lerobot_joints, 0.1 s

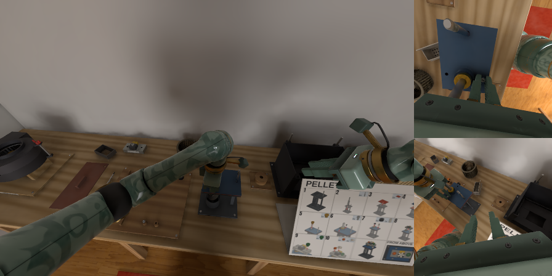R joints 57 80 -57 133 94 -60 -155, 413 -245 348, 46 45 -76, 70 -71 0, 27. L joints 49 7 -57 93 100 -144 -155, 417 19 197, 0 1 -100, -100 10 0, 10. Torso joints 421. Base. Camera 123 9 698, 73 8 -67, 11 -99 0
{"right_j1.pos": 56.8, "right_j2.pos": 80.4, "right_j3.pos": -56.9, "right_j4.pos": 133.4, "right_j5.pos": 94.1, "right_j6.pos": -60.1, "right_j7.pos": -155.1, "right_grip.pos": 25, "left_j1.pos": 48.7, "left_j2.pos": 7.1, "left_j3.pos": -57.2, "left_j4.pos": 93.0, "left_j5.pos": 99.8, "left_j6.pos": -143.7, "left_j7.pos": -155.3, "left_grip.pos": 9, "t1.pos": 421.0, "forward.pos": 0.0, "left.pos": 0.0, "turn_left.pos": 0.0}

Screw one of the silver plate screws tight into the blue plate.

{"right_j1.pos": 56.8, "right_j2.pos": 80.5, "right_j3.pos": -56.9, "right_j4.pos": 133.4, "right_j5.pos": 94.1, "right_j6.pos": -60.0, "right_j7.pos": -155.2, "right_grip.pos": 25, "left_j1.pos": 48.8, "left_j2.pos": 7.0, "left_j3.pos": -57.1, "left_j4.pos": 93.0, "left_j5.pos": 99.7, "left_j6.pos": -143.7, "left_j7.pos": -155.3, "left_grip.pos": 7, "t1.pos": 421.2, "forward.pos": 0.0, "left.pos": 0.0, "turn_left.pos": 0.0}
